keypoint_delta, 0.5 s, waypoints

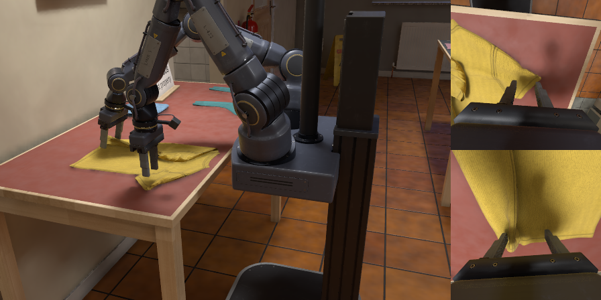R -411 528 1377, -24 97 8, -34 0 -94, 78. L -227 511 1098, 0 100 0, -34 0 -94, 39. Base. Camera 1364, -1 38 92, 100 2 0

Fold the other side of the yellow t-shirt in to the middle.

R473501436495498502495499502
